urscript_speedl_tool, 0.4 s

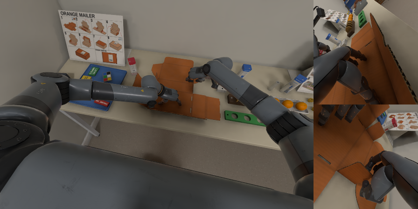R 233 620 527, 20 93 31, -94 10 32, 2, tips 17 32 108, 25 59 109, 6 43 73, -13 41 67. L 82 659 391, 6 99 14, -100 6 -2, 75, tips 16 19 118, 29 -103 124, 6 -44 75, -13 -40 67. Base. Camera 673, 0 87 50, 100 0 0

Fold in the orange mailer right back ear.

speedl(in_tool([-0.003, -0.013, 0.000, 0.00, -0.06, -0.10]), a=5) # right
rq_move(255) # right
set_thumb([0.000, 0.013, 0.000]) # right
set_index([0.000, 0.002, 0.003]) # right
set_middle([0.000, 0.000, 0.000]) # right
set_ring([0.000, 0.000, 0.000]) # right
speedl(in_tool([0.000, 0.000, 0.000, 0.00, 0.00, 0.00]), a=5) # left
rq_move(94) # left
set_thumb([0.000, 0.000, 0.000]) # left
set_index([0.000, 0.000, 0.000]) # left
set_middle([0.000, 0.000, 0.000]) # left
set_ring([0.000, 0.000, 0.000]) # left
set_base([0.000, 0.000, 0.000])
